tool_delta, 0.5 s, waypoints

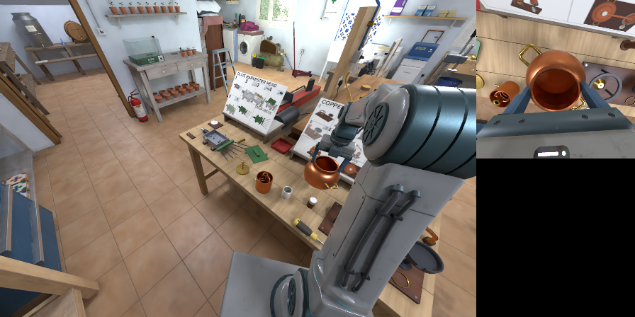R 362 473 448, 0 100 0, 86 0 -52, 94. Base. Camera 690, 0 70 71, 100 0 0

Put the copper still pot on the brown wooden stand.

R451600497500500565490 B500500500
